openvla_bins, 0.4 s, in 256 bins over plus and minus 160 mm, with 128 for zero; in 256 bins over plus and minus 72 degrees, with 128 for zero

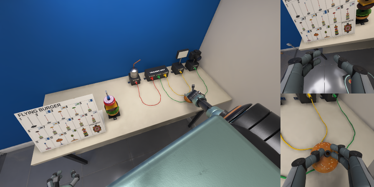R 429 10 985, 32 -5 95, 95 -1 -32, 15, tips 0 -15 145, 12 16 146, -12 16 146. L -343 372 539, -36 -8 93, 93 -2 36, 32, tips 0 25 146, 12 -24 147, -12 -24 147. Base. Head -30 52. Camera 1700, 0 -62 -79

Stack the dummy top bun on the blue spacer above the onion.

128 130 130 128 128 128 0 128 132 127 128 125 127 128 125 127 128 128 128 128 128 128 65 128 128 128 128 128 128 128 128 128 128 128 128 128 128
